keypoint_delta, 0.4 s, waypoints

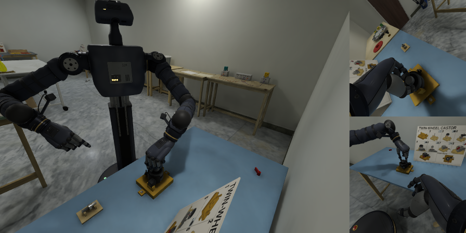R -370 403 545, 35 79 50, 82 0 -57, 45, tips 15 5 124, 15 88 125, 6 43 74, -10 40 66, -21 39 59. L -54 463 479, 1 100 1, 81 -1 58, 17, tips 15 -24 124, 15 -69 126, 6 -44 66, -10 -42 58, -22 -42 52. Base. Camera 549, 2 44 90, 100 -5 0

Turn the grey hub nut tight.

R499500501498500501505499496t500500500i500500500m500501499r500500500l501500500 L499500501472500509524500487t500500500i500500500m500500504r500502506l501502505 B500500501
